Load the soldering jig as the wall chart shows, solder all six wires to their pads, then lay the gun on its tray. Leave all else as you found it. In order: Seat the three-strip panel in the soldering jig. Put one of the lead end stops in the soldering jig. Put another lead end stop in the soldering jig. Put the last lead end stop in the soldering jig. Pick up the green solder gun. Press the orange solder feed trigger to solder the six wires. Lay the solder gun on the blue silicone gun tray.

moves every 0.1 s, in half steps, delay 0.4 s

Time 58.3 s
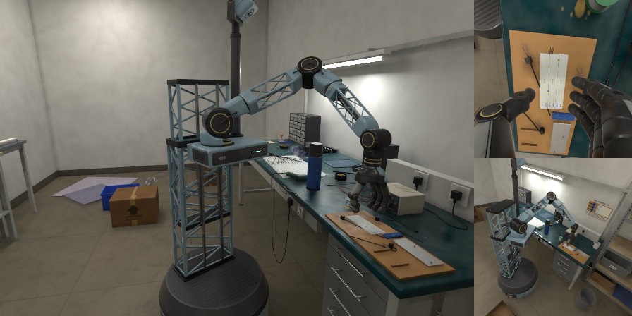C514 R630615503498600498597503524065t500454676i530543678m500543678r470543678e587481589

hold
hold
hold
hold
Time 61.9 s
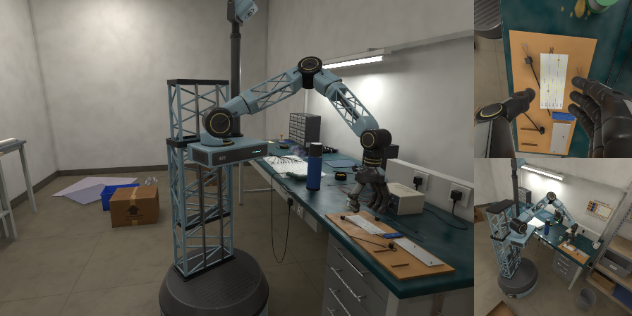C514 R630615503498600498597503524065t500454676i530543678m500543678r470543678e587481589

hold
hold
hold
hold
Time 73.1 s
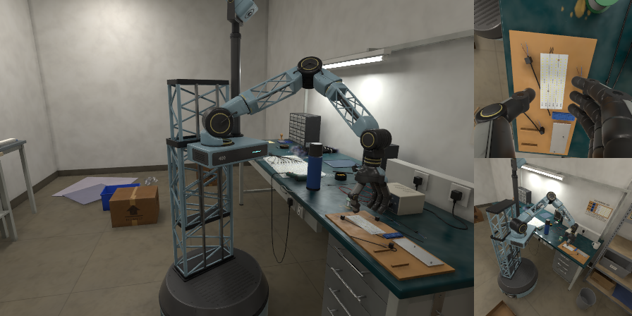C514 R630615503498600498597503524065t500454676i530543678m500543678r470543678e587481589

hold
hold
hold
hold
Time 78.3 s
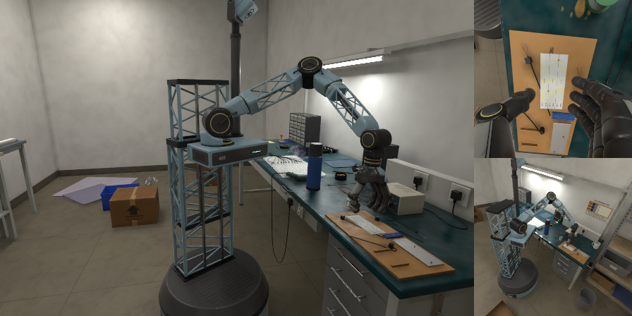C514 R630615503498600498597503524065t500454676i530543678m500543678r470543678e587481589

hold
hold
hold
hold
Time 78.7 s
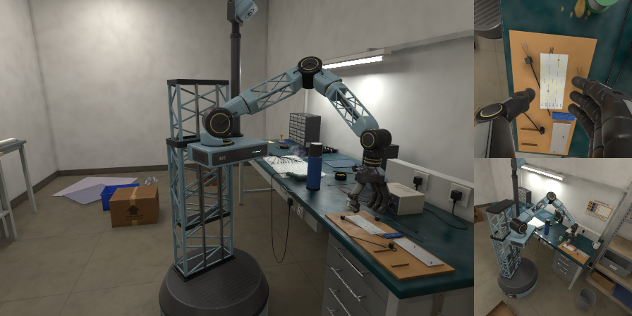C514 R630615503498600498597503524065t500454676i530543678m500543678r470543678e587481589

hold
hold
hold
hold
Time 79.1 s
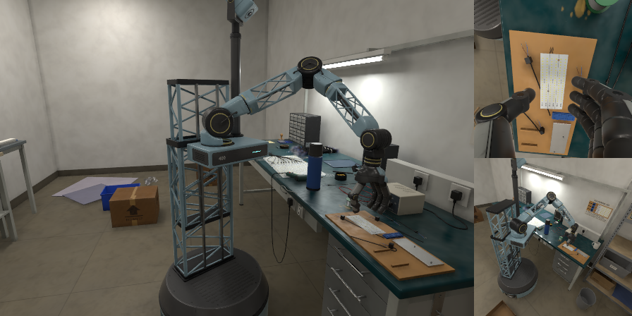C514 R630615503498600498597503524065t500454676i530543678m500543678r470543678e587481589

hold
hold
hold
hold
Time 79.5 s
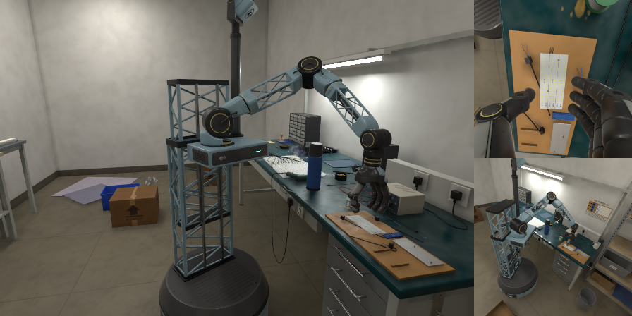C514 R630615503498600498597503524065t500454676i530543678m500543678r470543678e587481589

hold
hold
hold
hold
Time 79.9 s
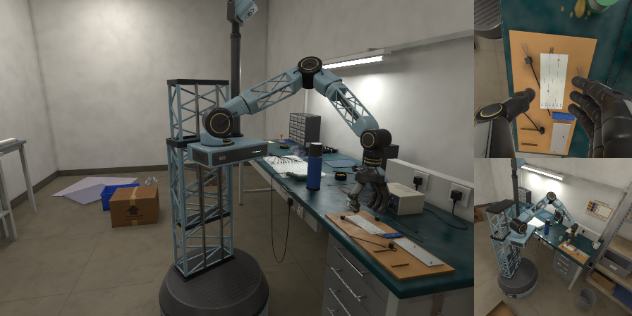C514 R630615503498600498597503524065t500454676i530543678m500543678r470543678e587481589

hold
hold
hold
hold
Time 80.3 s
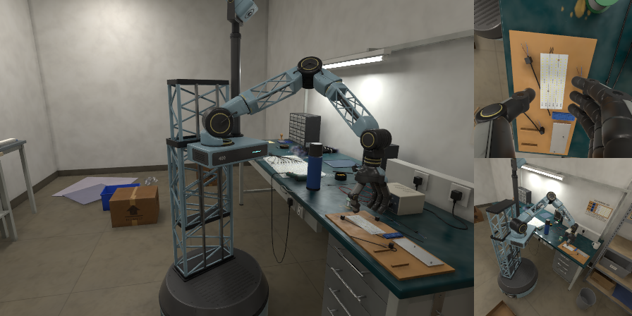C514 R630615503498600498597503524065t500454676i530543678m500543678r470543678e587481589

hold
hold
hold
hold
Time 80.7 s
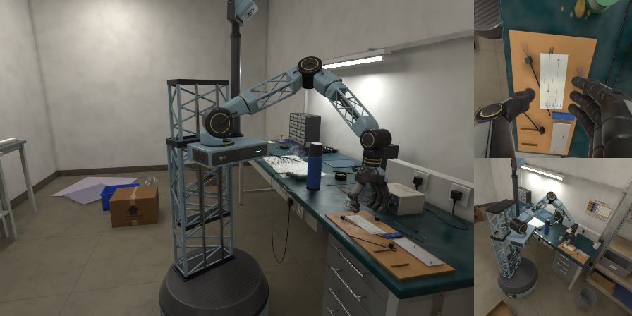C514 R630615503498600498597503524065t500454676i530543678m500543678r470543678e587481589

hold
hold
hold
hold
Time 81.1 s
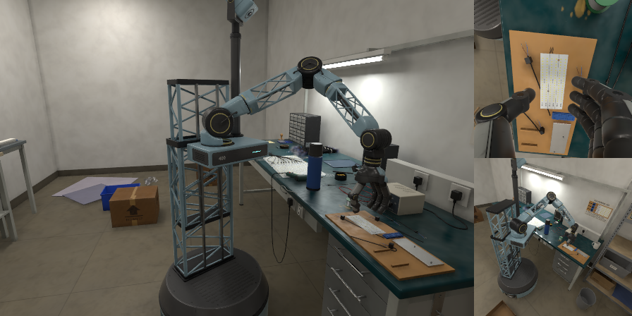C514 R630615503498600498597503524065t500454676i530543678m500543678r470543678e587481589

R504506484
R509512468
R511526459501500502500
R510534462
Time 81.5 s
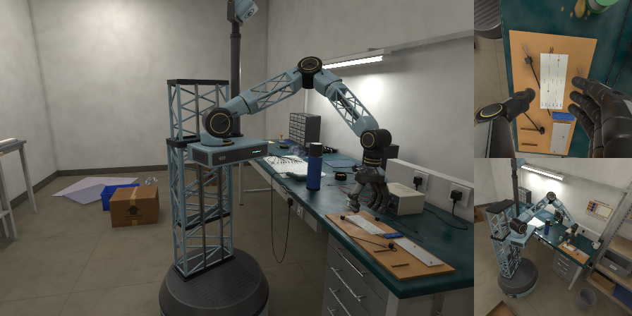C514 R630615503498600498597503524065t500454676i530543678m500543678r470543678e587481589

R503540476
R501536489
R499532498
R501528502
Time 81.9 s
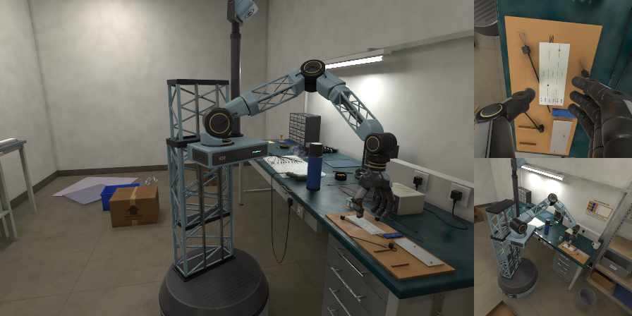C514 R632620495496600498597504524065t500454676i530543678m500543678r470543678e591487582

R500518500
hold
hold
hold
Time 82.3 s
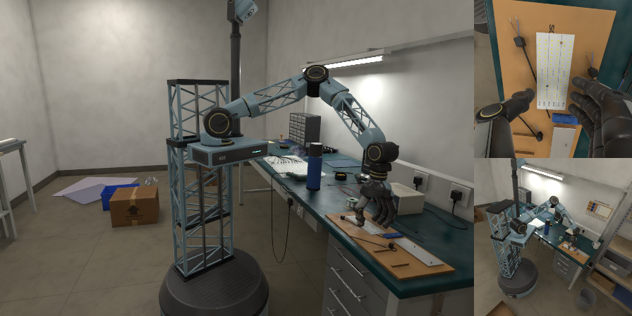C514 R632627494496600498597504524065t500454676i530543678m500543678r470543678e593491580

hold
hold
hold
hold
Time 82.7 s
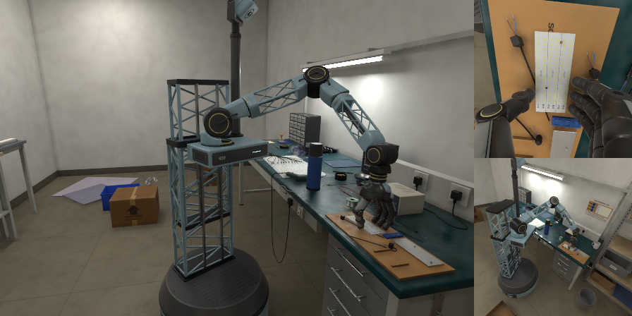C514 R632628494497600499597503524065t500454676i530542678m500542678r470543678e593491580

hold
hold
hold
hold
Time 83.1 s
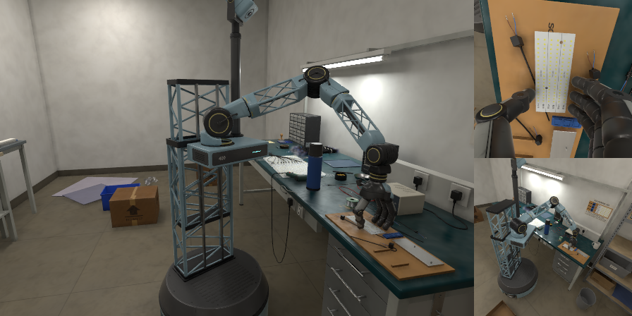C514 R632628494497600499597503524065t500454676i530543678m500542678r470543678e593491580

Ri500501501
hold
hold
Ri500501500
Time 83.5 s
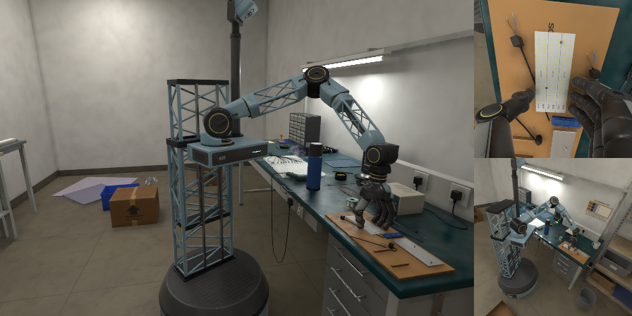C514 R632628494497600499597503524065t500454676i530543678m500543678r470543678e593491580

hold
hold
hold
hold
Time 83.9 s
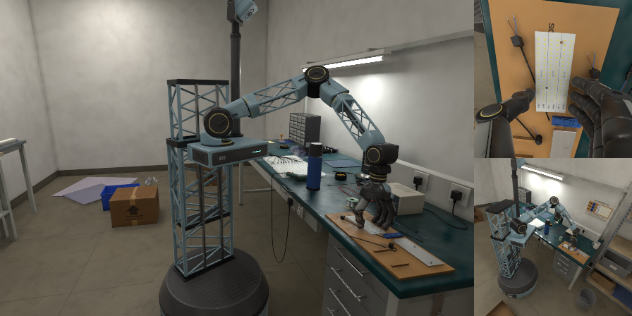C514 R632628494497600499597503524065t500454676i530543678m500543678r470543678e593491580

hold
hold
hold
hold
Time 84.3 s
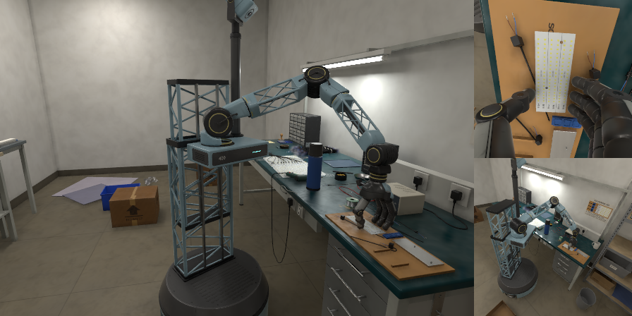C514 R632628494497600499597503524065t500454676i530543678m500543678r470543678e593491580

hold
hold
hold
hold
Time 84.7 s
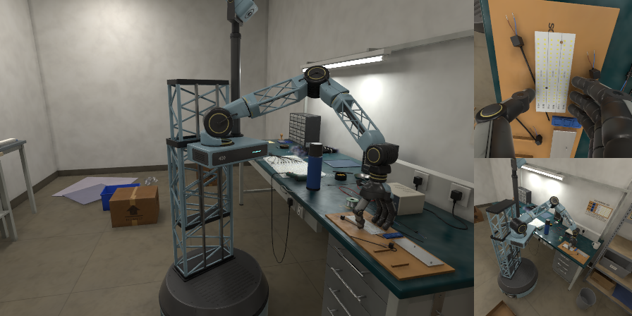C514 R632628494497600499597503524065t500454676i530543678m500543678r470543678e593491580

hold
hold
hold
hold
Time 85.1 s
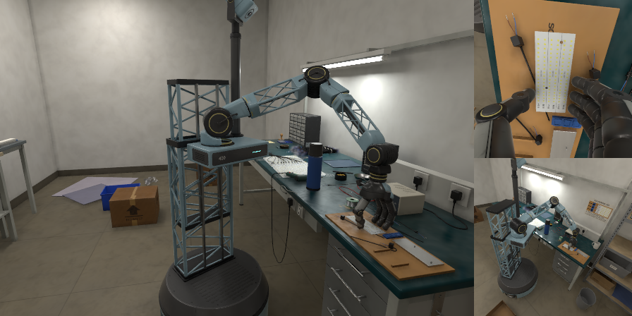C514 R632628494497600499597503524065t500454676i530543678m500543678r470543678e593491580

hold
hold
hold
hold
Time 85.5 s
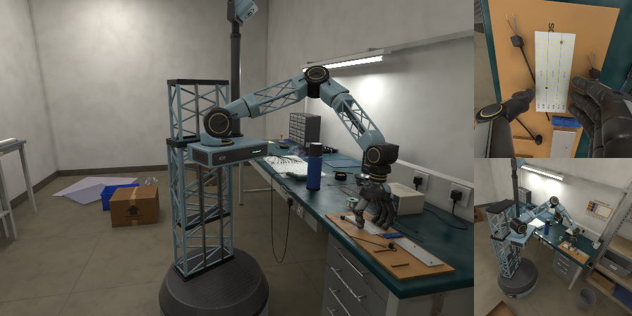C514 R632628494497600499597503524065t500454676i530543678m500543678r470543678e593491580

hold
hold
hold
hold
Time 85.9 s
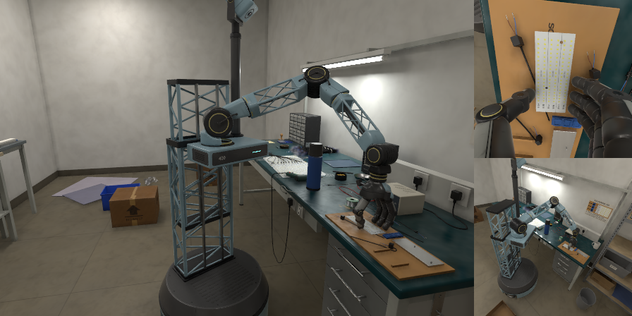C514 R632628494497600499597503524065t500454676i530543678m500543678r470543678e593491580

Rt500503500i500498500m500497500r500497500
Rt500505500i500495500m500495500r500495500
Rt500505500
Rt500505500i500495500m500495500r500495500
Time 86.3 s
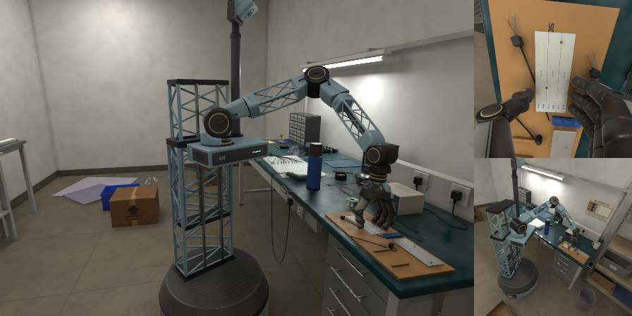C514 R632628494497600499597503524065t500454676i530543678m500543678r470543678e593491580

Rt500505500i500495500m500495500r500495500
Rt500505500i500495500m500495500r500495500
Rt500505500i500495500m500495500r500495500
Rt500506500i500495500m500495500r500495500
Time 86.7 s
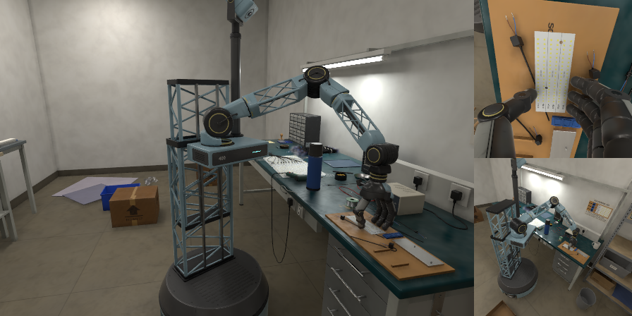C514 R632628494497600499597503524056t500459676i530540678m500538678r470538678e593491580

Rt500506500i500495500m500495500r500495500
Rt500506500i500495500m500500499r500500499
Rt500506500i500495500m500501500r500501500
Rt500506500i500495500
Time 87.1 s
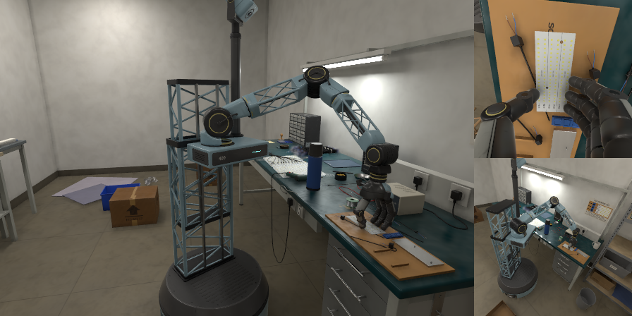C514 R632628494497600498597503524046t500464676i530535678m500533678r470533678e593491580

Rt500502499i500499499m500499500r500499500
Rt500506498i500496499m500497499r500497499
Rt500510497i500494498m500495499r500495499
Rt500512496i500493498m500494498r500493498
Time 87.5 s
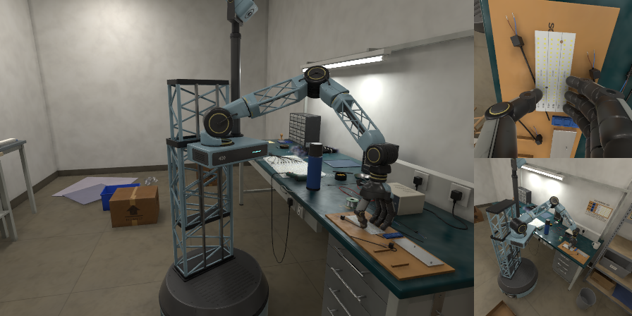C514 R632628494497600498597504524040t500469677i530532679m500533678r470533678e593491580

hold
Rm500494499
Rr500494499
hold
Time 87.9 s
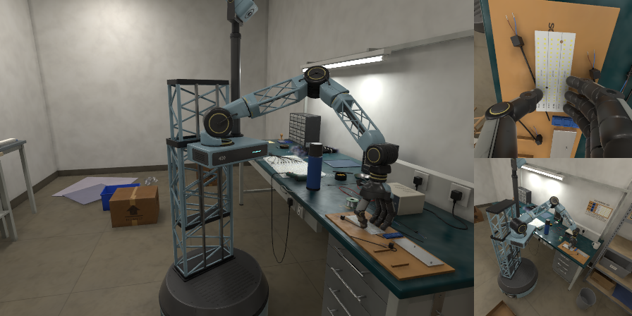C514 R632628494497600498597504524040t500469676i530532678m500532678r470532678e593492580

hold
hold
hold
hold
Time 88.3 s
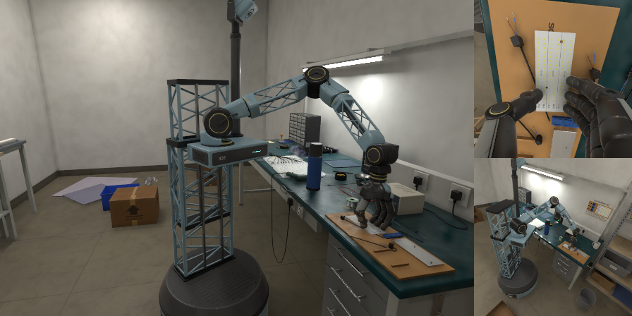C514 R632628494497600498597504524040t500469676i530532678m500532678r470532678e593492580

hold
hold
hold
hold
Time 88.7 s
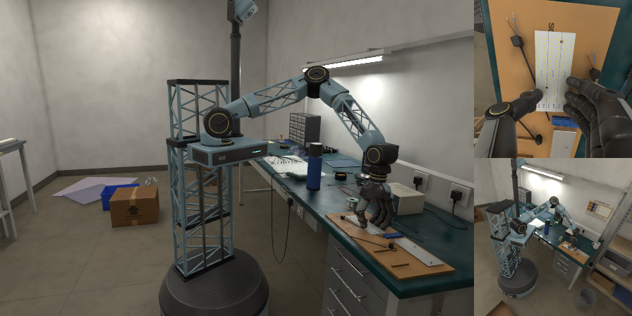C514 R632628494497600498597504524040t500469676i530532678m500532678r470532678e593492580

hold
hold
hold
hold
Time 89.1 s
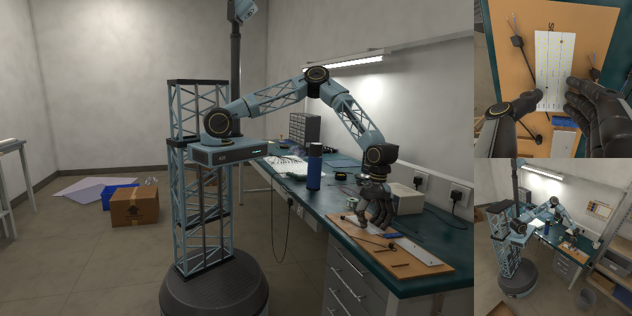C514 R632628494497600498597504524040t500469676i530532678m500532678r470532678e593492580

hold
hold
hold
hold
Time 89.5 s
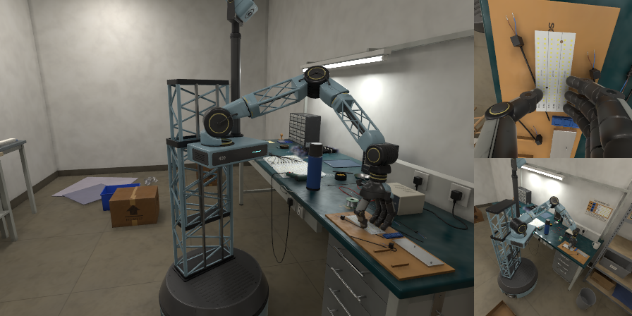C514 R632628494497600498597504524040t500469676i530532678m500532678r470532678e593492580

hold
hold
hold
hold
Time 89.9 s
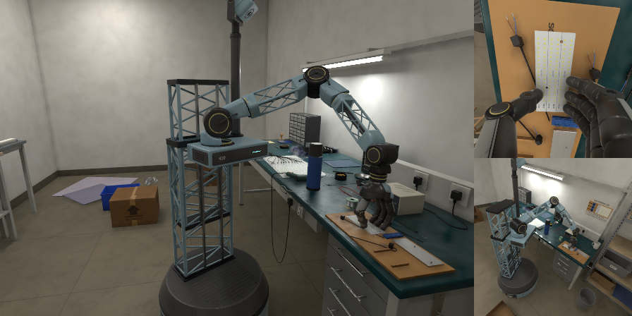C514 R632628494497600498597504524040t500469676i530532678m500532678r470532678e593492580

hold
hold
hold
hold
